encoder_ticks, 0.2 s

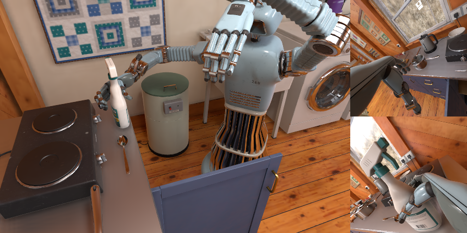R joints -17 72 36 118 58 -23 100, 558 -414 989, 58 77 -26, 80 -60 0, 81, tips 16 37 127, 25 134 127, 6 135 127, -11 135 122, -28 137 107. L joints 137 47 -64 76 79 -98 57, 599 5 1236, 0 0 -100, -100 0 0, 108, tips 16 -23 126, 25 -155 127, 6 -155 127, -11 -156 122, -28 -156 103. Torso joints 242. Camera 1170 177 1512, -70 -38 -60, -46 89 -3
1852,2864,2461,3389,2713,1785,3189,81,16,37,127,25,134,127,6,135,127,-11,135,122,-28,137,107,3603,2587,1316,2918,2942,933,2701,108,16,-23,126,25,-155,127,6,-155,127,-11,-156,122,-28,-156,103,242

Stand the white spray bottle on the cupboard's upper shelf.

1851,2865,2461,3388,2715,1786,3188,75,16,36,127,25,129,127,6,130,127,-11,130,122,-28,133,107,3603,2587,1316,2917,2942,933,2701,108,16,-23,126,25,-155,127,6,-155,127,-11,-156,122,-28,-156,103,242
